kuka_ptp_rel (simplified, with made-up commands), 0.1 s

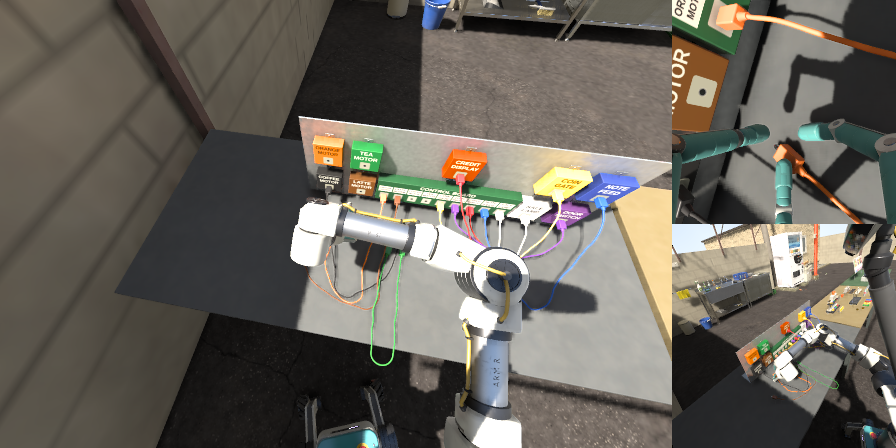R joints 136 23 -99 89 -115 100 100, 790 -124 35, 55 -44 -71, -56 44 -70, 30, tips 0 -22 199, 19 10 200, -18 10 200. Torso joints 74. Base. Camera 420 -16 735, 45 -8 -89, -18 -98 0

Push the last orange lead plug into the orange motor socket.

PTP_REL {A1 -0.14, A2 -0.58, A3 0.06, A4 -0.74, A5 -0.07, A6 -0.06, A7 -0.13}
GRIP(30.1)
